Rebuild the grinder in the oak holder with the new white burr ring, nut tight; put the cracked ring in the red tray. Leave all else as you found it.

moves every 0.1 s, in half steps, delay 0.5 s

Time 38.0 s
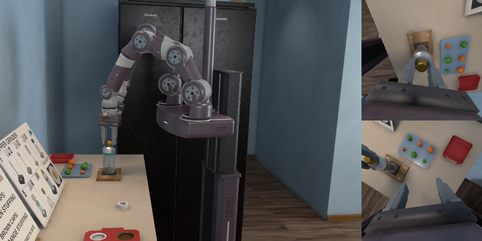C510 R411596719472591469425500566072e458482734 L423606674500600500407500538034e463493661

L503498499500566500500
hold
hold
L503498499502500501500
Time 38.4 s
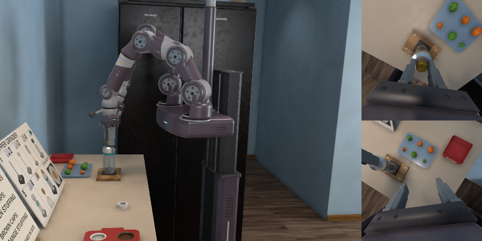C510 R411596718472591469425500566072e458482734 L423606674500600500455500589034e463493660

hold
hold
L501500498500454500478
L501500498500408500500
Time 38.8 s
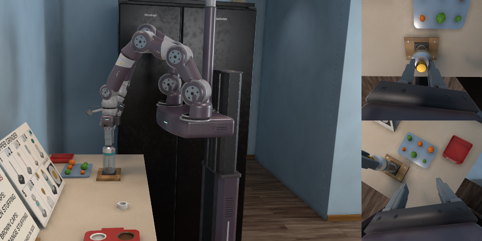C510 R411596719472591469425500566072e458482734 L423606674500600500503500600034e463493661

L503498499499390502500
L503498499499390502500
L503498499500388500500
L503498499500388500500
